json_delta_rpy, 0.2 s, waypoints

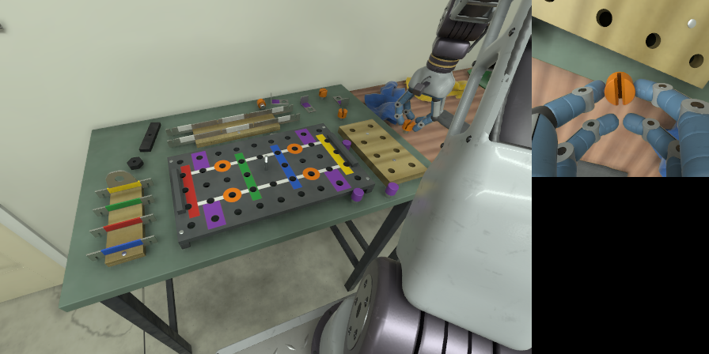R 718 -426 51, 1 -1 -100, 92 40 0, 24, tips 18 -20 146, 18 20 147, -18 10 143, -18 -10 143. Camera 300 162 461, 64 -23 -73, -34 -94 0

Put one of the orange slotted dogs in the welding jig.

{"arm": {"position": {"x": -7.1, "y": 46.2, "z": 21.5}, "rotation": {"roll": 0.1, "pitch": 0.1, "yaw": -3.1}, "grip": 0.07, "thumb": {"thumb_x": 0.0, "thumb_y": 6.8, "thumb_z": -2.3}, "index": {"index_x": 0.0, "index_y": -9.7, "index_z": -3.6}, "middle": {"middle_x": 0.0, "middle_y": 0.2, "middle_z": -0.2}, "ring": {"ring_x": 0.0, "ring_y": -0.3, "ring_z": -0.2}}}
